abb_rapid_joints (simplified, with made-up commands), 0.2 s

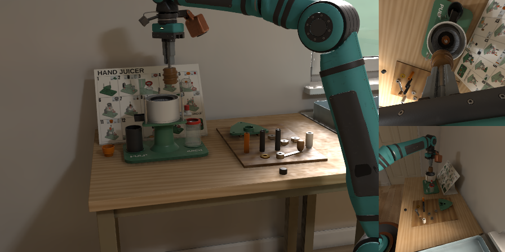R joints -34 14 69 0 96 96, 670 408 323, 0 -1 -100, 89 46 -1, 11. Camera -672 712 505, 92 -25 -29, -27 -96 -3
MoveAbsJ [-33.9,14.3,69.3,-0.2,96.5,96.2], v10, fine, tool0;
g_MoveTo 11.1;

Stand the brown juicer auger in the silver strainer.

MoveAbsJ [-35.5,16.0,69.6,-0.1,94.1,101.7], v200, fine, tool0;
g_MoveTo 5.7;
